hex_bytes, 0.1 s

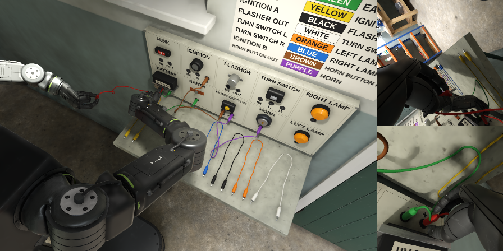R -128 789 677, 39 9 92, -33 94 5, 21, tips 13 23 104, 20 56 105, 5 57 105, -8 33 55, -19 33 49. L -350 708 572, 81 40 42, -32 -30 90, 7, tips 13 -28 105, 20 -47 105, 5 -48 105, -8 -36 47, -19 -36 42. Base. Camera 868, -1 84 54, 100 1 0

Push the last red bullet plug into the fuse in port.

8088037F084F7977EAB39800800800800800800800800800800800800800800800800800800800800800FFF800800800800800800800800800800800800800800800800800800
